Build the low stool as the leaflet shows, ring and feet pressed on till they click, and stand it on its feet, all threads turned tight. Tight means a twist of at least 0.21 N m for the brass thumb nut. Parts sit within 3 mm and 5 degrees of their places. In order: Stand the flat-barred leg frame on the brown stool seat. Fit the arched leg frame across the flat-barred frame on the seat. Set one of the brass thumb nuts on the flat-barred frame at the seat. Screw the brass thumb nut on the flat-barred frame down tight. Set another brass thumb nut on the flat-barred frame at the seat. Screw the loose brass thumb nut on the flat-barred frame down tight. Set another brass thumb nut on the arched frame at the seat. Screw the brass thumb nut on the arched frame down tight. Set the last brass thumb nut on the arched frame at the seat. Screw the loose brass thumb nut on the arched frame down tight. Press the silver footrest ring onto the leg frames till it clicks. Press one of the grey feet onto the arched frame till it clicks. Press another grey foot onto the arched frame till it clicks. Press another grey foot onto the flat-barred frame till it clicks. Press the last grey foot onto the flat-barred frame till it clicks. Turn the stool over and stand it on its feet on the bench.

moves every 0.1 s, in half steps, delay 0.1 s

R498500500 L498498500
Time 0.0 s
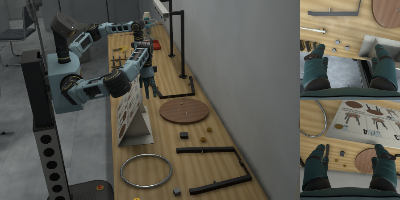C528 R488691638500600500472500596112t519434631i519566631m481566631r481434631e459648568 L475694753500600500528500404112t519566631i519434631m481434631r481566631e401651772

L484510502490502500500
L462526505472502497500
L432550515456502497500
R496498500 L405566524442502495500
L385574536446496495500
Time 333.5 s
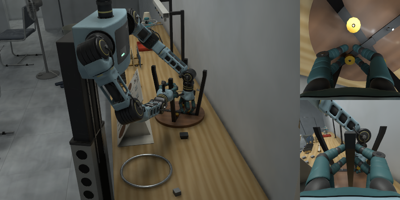C528 R518699659535500594594500465015t519485630i519516630m481516630r481485630e472668542 L541750687492600495451500587004t519511629i519492628m481481631r481518631e490646708

Lt500501500i500500499m500515494r500485494
L496498502500526500500t500507502i500490503m500505498r500496498
L493498508500572500500i500489504m500504499r500497499
L493500512500616500500t500504502i500494503m500507498r500493498
L494500519500642500500t500496499i500505499m500515495r500485495
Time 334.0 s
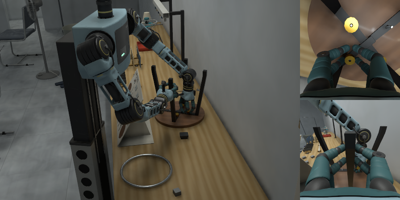C528 R518699659535500594594500465015t519485630i519516630m481516630r481485630e472668542 L541750687491600496456500590004t519512629i519492627m481481631r481519631e491645708

L498498519500654500500t500491496i500513494m500520492r500481492
L503498521500658500500m500519492r500481492
L507498519500656500500t500496498i500507496
L510498515500650500500t500501500i500500501m500515494r500485494
L512498512499636498500t500502501i500498501m500513495r500487495
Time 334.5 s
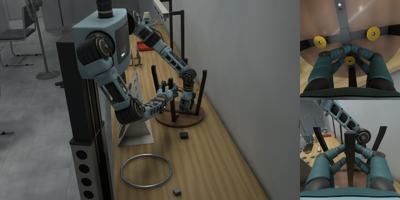C528 R518699659535500594594500465015t519485630i519516630m481516630r481485630e472668542 L541751691492600505559501581000t519509627i519496625m481482631r481518631e493643708

L512498507500620500500t500505503i500493503m500507498r500492498
L506498504502566499500t500508503i500487504m500501500r500499500
L495498498502484499500t500509503i500486504m500499500r500501500
L485498492502410499500m500499500r500501500
L480498487500366500500
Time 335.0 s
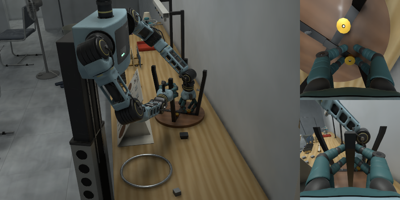C528 R518699659535500594594500465015t519485630i519516630m481516630r481485630e472668542 L543751693497600509596500529015t519517630i519486630m481480631r481520631e494642709

L480498483500350500500e494508496
L484498481500346500500e494506496
L489498478500346500500r500498500
L493498477500344500500r500499500
L498498474500342500500t500495500i500504500r500495500
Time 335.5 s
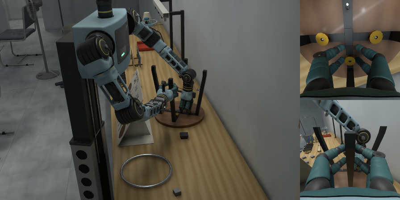C528 R518699659535500594594500465015t519485630i519516630m481516630r481485630e472668543 L540751690491600503529500596023t519520631i519480631m481479631r481521631e492644708

L502498477500342500500r500499500
L503498483500394500500
L498498496500486500500t500499499m500503499r500496498
L495498507500574500500t500496498i500506498m500510497r500489497
L493498517500628500500t500492496i500513494m500517494r500482493
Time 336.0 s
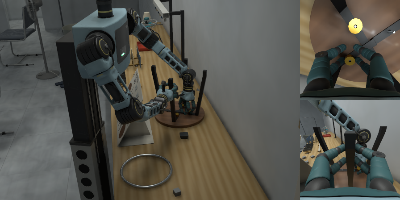C528 R518699659535500594594500465015t519485630i519516630m481516630r481485630e472668543 L541751686492600495448500586015t519515631i519484631m481479631r481520631e490645708

L496498520500650500500t500490496i500516493m500520493r500479492
L499496521500654500500m500519493
L505496520500654500500i500506498
L509496518500656500500t500503501i500496502m500509497r500489496
L514496515500656500500t500504502i500495502m500508497r500490497
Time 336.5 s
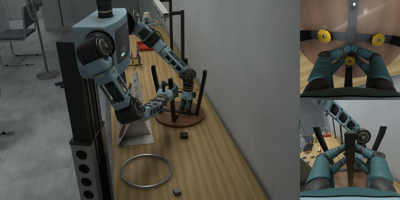C528 R518699659535500594594500465015t519485630i519516630m481516630r481485630e472668543 L541751690491600503540500592000t519508627i519495626m481482631r481518631e493644708

L517496512499658498500t500507503i500492503m500505499r500495499
L512498505500606500500t500509503i500489504m500501500r500499500
L499498498502514499500t500508502i500489503m500499500r500501500
L488498493502426499500
L480498487502372499500t500503500
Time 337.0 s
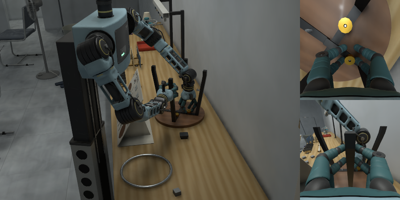C528 R518699659535500594594500465015t519485630i519516630m481516630r481485630e472668543 L543751693497600509595501532016t519517631i519484630m481480631r481519631e494642708

L481498485500352500500m500501500
L484498481500346500500
L488498479500350500500
L493498477500356500500
L497498479500366500500t500495500i500505500m500506500
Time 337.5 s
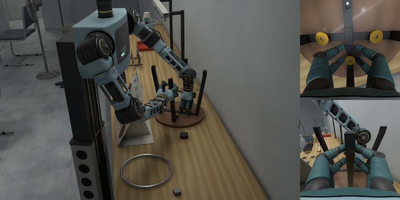C528 R518699659535500594594500465015t519485630i519516630m481516630r481485630e472668543 L541751690491600503539500592023t519520631i519480631m481479631r481521631e492644708

L500498482500376500500m500501500e496506500
L502498486500402500500t500498500i500502500m500501500
L500498491500440500500t500499499i500503499m500506498r500493498
Lt500495497i500509496m500514495r500486495
Lt500490495i500516492m500520491r500480492
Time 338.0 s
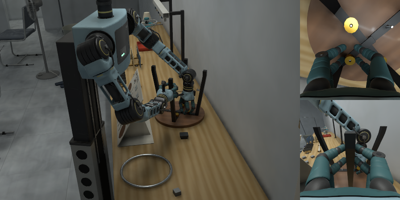C528 R518699659535500594594500465015t519485630i519516630m481516630r481485630e472668542 L541751687492600496454500589016t519516631i519484631m481480632r481520631e491645708

Li500515493m500520491r500480492
Lt500495498i500509496m500520492
L497496499500508500500i500504499
L496496506500548500500t500504502i500495503m500510497r500490497
L493496512500594500500t500507503i500489504m500504499r500496499
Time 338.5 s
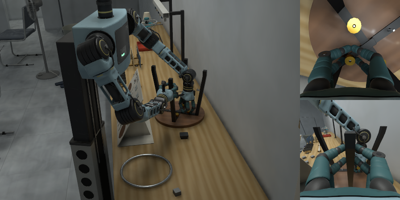C528 R518699659535500594594500465015t519485630i519516630m481516630r481485630e472668542 L541751686492600495451500587000t519509627i519496626m481482631r481519631e491646708

L494496519500632500500
L497498521500650500500t500501500i500499500m500512496r500489496
L502498521500656500500t500493497i500510495m500519492r500482493
L505498520500656500500t500491496i500513494m500520491r500481492
L510498515499652498500t500494498i500510496m500520492
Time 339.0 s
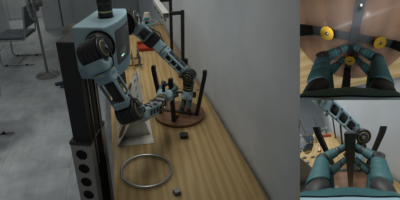C528 R518699659535500594594500465015t519485630i519516630m481516630r481485630e472668542 L541751690491600502530500595006t519513629i519490628m481481631r481518630e492644708

L513498514499644498500i500504498r500482493
L513496509502628499500t500501501i500499501m500515495r500486495
L512496505502600499500t500507503i500491504m500506499r500495499
L500496500502526499500t500510503i500485505m500499500r500501500
L490498494500446500500t500509503m500499500r500501501
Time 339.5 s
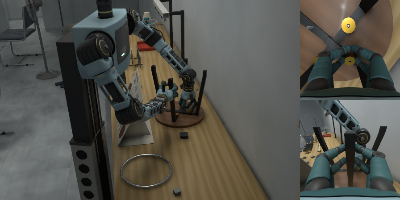C528 R518699659535500594594500465015t519485630i519516630m481516630r481485630e472668542 L543751693497600509595500532000t519511628i519494627m481481631r481518631e494642709

L482498491500384500500r500501500
L480498486500354500500i500495501
L482498482500346500500t500501500
L486498480500346500500
L491498478500346500500
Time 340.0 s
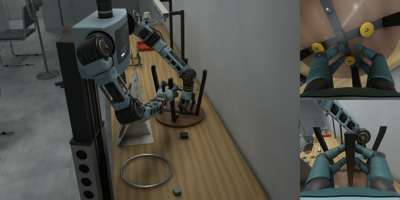C528 R518699659535500594594500465015t519485630i519516630m481516630r481485630e472668542 L541751691492600505557500582022t519519631i519481631m481479631r481521631e493644709

L495498476500344500500t500495500i500504500r500495500
L501498475500342500500r500499500
L503498479500358500500i500504500r500500499e494506496
L500498491500438500500t500499499i500502499m500505499r500496499
L495498503500532500500t500496498i500507498m500511497r500489497
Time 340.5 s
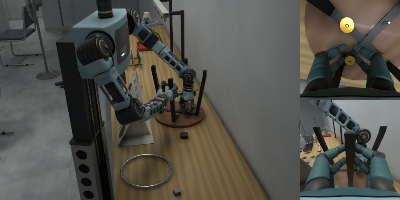C528 R518699659535500594594500465015t519485630i519516630m481516630r481485630e472668542 L541751687491600497465500594016t519516631i519483631m481479631r481520631e490646708

L494498514500606500500t500492496i500513494m500518493r500482494
L494498519500642500500t500490496i500516493m500521492r500479492
L499498521500652500500i500511495m500520492
L502498521500654500500r500481492
Ri500484494m500482492r500516493 L507496519500656500500t500503501i500496501m500511496r500490496
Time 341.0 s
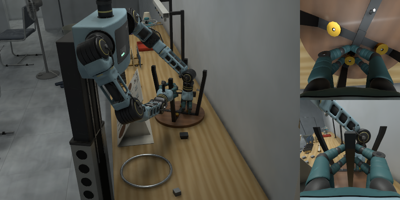C528 R518699659535500594594500465015t519485630i519516630m481516630r481485630e472668543 L540751689491600500508500600000t519508628i519495626m481481631r481518631e492644708

L511496517500658500500t500506502i500491503m500505498r500495498
L513498514502658499500t500507503i500490504m500504499r500497499
L513498509502642499500t500508503i500490504m500502500r500498500
L504498503502562499500t500507502i500492503m500501500r500500501
L494498496500468500500i500494502r500501500
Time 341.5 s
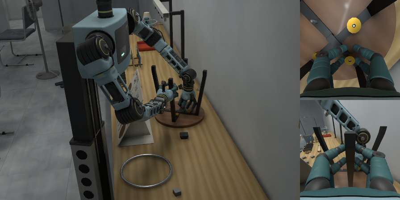C528 R518699659535500594594500465015t519485630i519516630m481516630r481485630e472668543 L543751693495600508587500550010t519513630i519487629m481480631r481519631e494642709

L484498490500394500500t500503500
L482498486500358500500i500498500r500499499
L484498481500348500500
L489498481500354500500
L492498484500394500500r500499500
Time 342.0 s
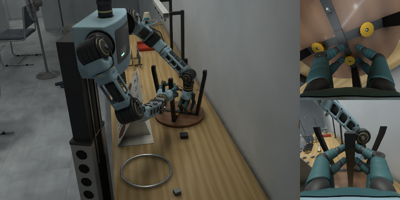C528 R518699659535500594594500465015t519485630i519516630m481516630r481485630e472668543 L541751691492600505557500582023t519520631i519480631m481479631r481521631e493643708

L493498490500440500500
hold
L496498497500492500500
hold
Lm500502499r500498500
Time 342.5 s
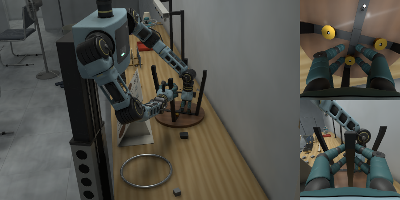C528 R518699659535500594594500465015t519485630i519516630m481516630r481485630e472668543 L540751689491600501514500599023t519520631i519480631m481479631r481521631e492644708

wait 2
Rt500519491i500469482m500468481r500531482 L499498498500504500500t500502500i500498500m500500499r500500499
Rt500531480i500454462m500454461r500545462 L499500498500502500500
Rt500536473i500450450m500451449r500549450 L499500494500478500500i500498500m500499499r500501499
Rm500451449 L497500490502450499500r500501500
Rt500535475r500548450 L498498487502430499500
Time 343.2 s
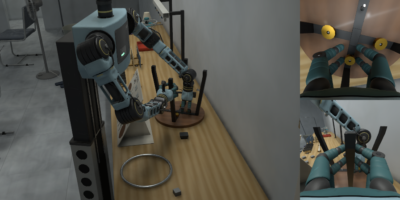C528 R518699659535500594594500465012t519486629i519515630m481515630r481486630e472668543 L540751689491600501513500599027t519522631i519479631m481479630r481521631e492645708

L498498487500426500500t500495500i500506500m500504501r500495501
L497498490500446500500t500489500i500510500m500510501r500490500
L497498495500472500500t500495500i500505500r500490500
L496500497500492500500t500495500i500505500m500498500r500500499
L497500499500508500500t500496498i500506498m500508497r500491497
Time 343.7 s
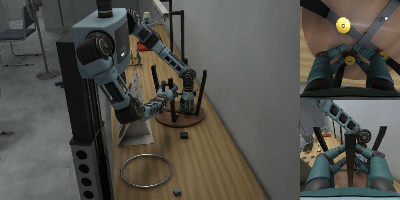C528 R518699659535500594594500465012t519487629i519515630m481515630r481487629e472668543 L541751687491600498473500596013t518514631i519485631m481481632r481519632e491646708

L495500504500544500500t500485493i500522489m500525488r500474488
L496498511500586500500t500475486i500536476m500541475r500459475
L498498514500618500500t500471479i500540463m500550459r500450458
L501498515500626500500t500476482i500534468m500549460r500451459
L502498513500596500500t500485490i500524481m500540474r500460473
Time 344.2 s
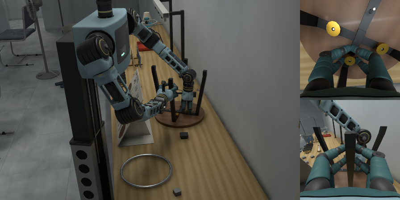C528 R518699659535500594594500465012t519487629i519515630m481515629r481487629e472668543 L540751689490600501508500600000t519506627i519496627m481482631r481518631e492645708

L501496506500558500500t500504500i500501498m500517492r500483492
Lt500518504i500481504m500498499r500502499
L498498501502512499500t500519504i500478505m500495500r500505500
Lt500514504i500481505m500495500r500505500
L497498499500504500500t500505501i500490502m500496500r500504500
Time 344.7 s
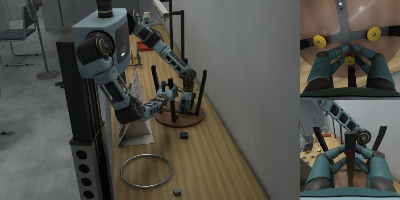C528 R518699659535500594594500465012t519487629i519515630m481515629r481487629e472668543 L541751691491600505549500587018t518519630i519485629m481479631r481520631e493644708

L497498499500504500500i500497501m500498500r500502500
Lm500501500r500499500
Lt500499500m500501500r500499500
Li500501500
hold
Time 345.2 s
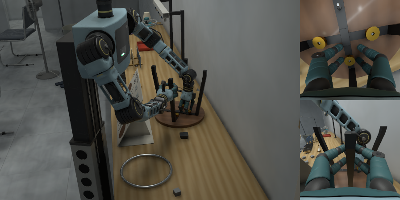C528 R518699659535500594594500465012t519487629i519515630m481515630r481487629e472668543 L541751691492600505551500586031t518523631i519476631m481477631r481523631e493644708

hold
L496496497500504500500t500498499i500504499m500503499r500496499
L496494497499500498500t500493498i500511497m500510497r500490497
L496496491499464498500t500497499i500505499m500505499r500495499
L494496487500422500500t500501501i500498501m500499501r500502501
L493498481500392500500m500497501r500503501e497504499
L494498483500386500500t500496501i500503501m500498501r500502501
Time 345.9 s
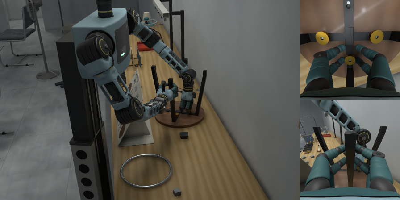C528 R518699659535500594594500465012t519487629i519515630m481515630r481487629e472668543 L541751690491600503531500595023t518521630i519481631m481479631r481521631e492644708

L496498487500416500500t500490500i500505500r500501500
L496496493500454500500t500495500r500499500
L498498496500484500500t500495500i500505500
L497498499500504500500t500496499i500507498m500508498r500492498
L497498504500544500500t500482491i500526486m500529487r500471487
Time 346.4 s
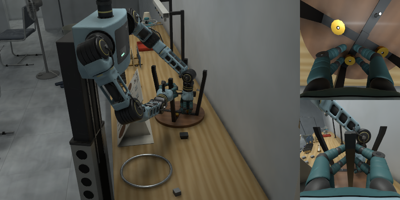C528 R518699659535500594594500465012t519487629i519515630m481515629r481487629e472668543 L540751688491600499487500599013t518514631i519485631m481478631r481522631e492645708

L498498510500586500500t500499499i500502499m500503499r500497499
L501496515500618500500t500487494i500520489m500526488r500473488
L503496516500626500500t500490496i500515492m500524490r500475489
L503498512500596500500t500495498i500509496m500518493r500481493
L503498505500558500500t500508501i500493501m500505498r500495498
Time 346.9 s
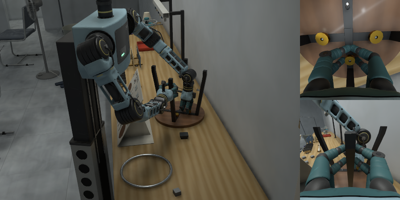C528 R518699659535500594594500465012t519487629i519515630m481515629r481487629e472668542 L541751691491600504546500589000t518506628i519495627m481482630r481518631e493644708

Lt500516502i500482503m500497500r500503500
L497498499502512499500t500516503i500481504m500496501r500504501
Lt500511502i500486503m500496501r500504500
Lt500504501
Lm500499500r500501500
